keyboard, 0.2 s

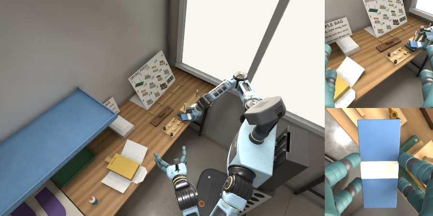R 181 1121 811, -35 93 13, -21 -21 95, 41, tips 19 -28 131, 19 29 131, -19 29 131, -19 -28 131. L 25 827 383, -23 33 92, 97 1 24, 112, tips 19 66 131, 19 -66 131, -19 -66 131, -19 66 131. Base. Camera 1231, -1 78 62, 100 1 0

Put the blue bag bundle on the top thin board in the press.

R> r2 x14 L> a2 f1 s1 B 0 1 0.0
